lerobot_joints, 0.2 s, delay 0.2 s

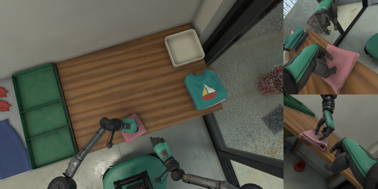R joints 33 91 -86 139 -52 -46 117, 360 -230 41, 49 12 -87, 84 21 50, 23, tips 15 21 124, 15 73 125, 7 44 74, -10 41 66, -21 39 60. L joints 79 3 -92 57 113 -61 -71, 472 -131 30, -1 -2 -100, 40 92 -2, 14, tips 15 -26 124, 16 -66 124, 7 -43 70, -10 -40 62, -21 -39 56. Torso joints 248. Base. Camera 465 -191 1164, 16 -5 -99, -32 -95 0
{"right_j1.pos": 33.4, "right_j2.pos": 91.0, "right_j3.pos": -85.6, "right_j4.pos": 138.9, "right_j5.pos": -52.2, "right_j6.pos": -45.9, "right_j7.pos": 117.4, "right_grip.pos": 24, "right_thumb_x.pos": 15.0, "right_thumb_y.pos": 20.6, "right_thumb_z.pos": 124.1, "right_index_x.pos": 14.9, "right_index_y.pos": 73.3, "right_index_z.pos": 124.9, "right_middle_x.pos": 6.5, "right_middle_y.pos": 43.8, "right_middle_z.pos": 74.5, "right_ring_x.pos": -9.7, "right_ring_y.pos": 40.6, "right_ring_z.pos": 66.0, "right_little_x.pos": -21.0, "right_little_y.pos": 39.0, "right_little_z.pos": 59.8, "left_j1.pos": 79.3, "left_j2.pos": 3.4, "left_j3.pos": -91.7, "left_j4.pos": 57.2, "left_j5.pos": 113.0, "left_j6.pos": -61.5, "left_j7.pos": -71.3, "left_grip.pos": 14, "left_thumb_x.pos": 15.4, "left_thumb_y.pos": -26.0, "left_thumb_z.pos": 123.7, "left_index_x.pos": 15.8, "left_index_y.pos": -65.7, "left_index_z.pos": 124.3, "left_middle_x.pos": 6.7, "left_middle_y.pos": -43.4, "left_middle_z.pos": 69.8, "left_ring_x.pos": -9.7, "left_ring_y.pos": -40.4, "left_ring_z.pos": 62.4, "left_little_x.pos": -20.9, "left_little_y.pos": -39.2, "left_little_z.pos": 56.4, "t1.pos": 247.9, "forward.pos": 0.0, "left.pos": 0.0, "turn_left.pos": 0.0}

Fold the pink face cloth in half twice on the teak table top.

{"right_j1.pos": 33.4, "right_j2.pos": 91.0, "right_j3.pos": -85.6, "right_j4.pos": 138.9, "right_j5.pos": -52.2, "right_j6.pos": -45.9, "right_j7.pos": 117.4, "right_grip.pos": 24, "right_thumb_x.pos": 15.0, "right_thumb_y.pos": 20.1, "right_thumb_z.pos": 124.3, "right_index_x.pos": 14.8, "right_index_y.pos": 73.1, "right_index_z.pos": 124.8, "right_middle_x.pos": 6.5, "right_middle_y.pos": 43.9, "right_middle_z.pos": 74.7, "right_ring_x.pos": -9.7, "right_ring_y.pos": 40.5, "right_ring_z.pos": 65.4, "right_little_x.pos": -20.8, "right_little_y.pos": 39.0, "right_little_z.pos": 59.8, "left_j1.pos": 80.4, "left_j2.pos": 4.4, "left_j3.pos": -93.8, "left_j4.pos": 60.2, "left_j5.pos": 114.3, "left_j6.pos": -59.9, "left_j7.pos": -70.3, "left_grip.pos": 15, "left_thumb_x.pos": 14.4, "left_thumb_y.pos": -26.0, "left_thumb_z.pos": 123.7, "left_index_x.pos": 15.8, "left_index_y.pos": -66.7, "left_index_z.pos": 124.3, "left_middle_x.pos": 6.7, "left_middle_y.pos": -43.5, "left_middle_z.pos": 69.7, "left_ring_x.pos": -9.7, "left_ring_y.pos": -41.5, "left_ring_z.pos": 61.4, "left_little_x.pos": -20.9, "left_little_y.pos": -39.9, "left_little_z.pos": 56.1, "t1.pos": 248.0, "forward.pos": 0.1, "left.pos": 0.0, "turn_left.pos": 0.0}
